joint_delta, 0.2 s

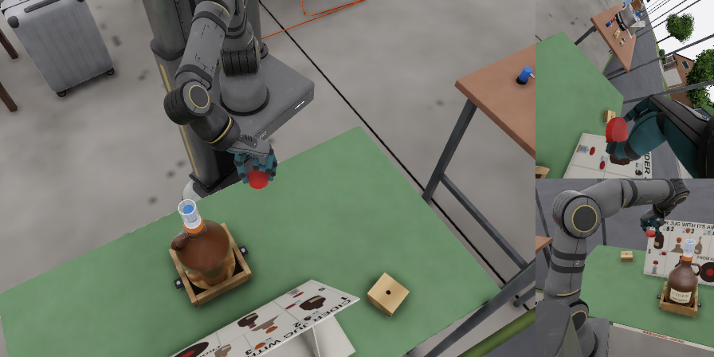R joints 40 12 -15 85 44 80 -117, 406 -265 323, 25 -20 -95, 64 77 1, 24, tips 13 13 104, 12 62 105, 5 38 53. Torso joints 457. Base. Camera 788 -576 1066, -41 36 -84, 71 70 -5

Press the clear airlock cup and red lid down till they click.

R556554466354517574561485t501521495i503481495m500500500 B500500500
